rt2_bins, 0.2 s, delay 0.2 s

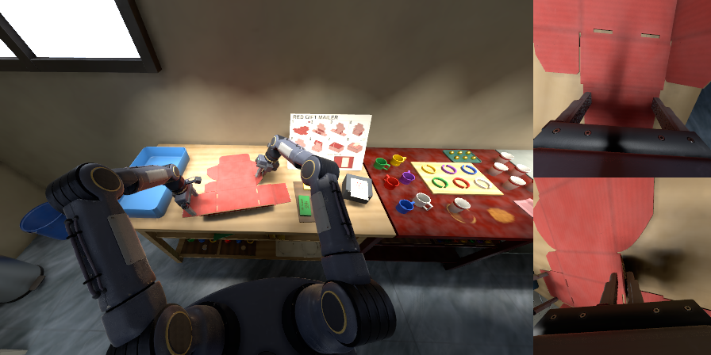R 680 -67 39, -1 47 -88, 2 -88 -47, 14. L 566 261 16, 0 -17 -99, -100 -2 0, 100. Base. Head -9 49. Camera 50 -12 742, 65 -10 -75, -15 -99 0

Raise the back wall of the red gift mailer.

0 128 128 128 128 128 128 255 128 128 128 128 128 128 23 128 128 128 128 128
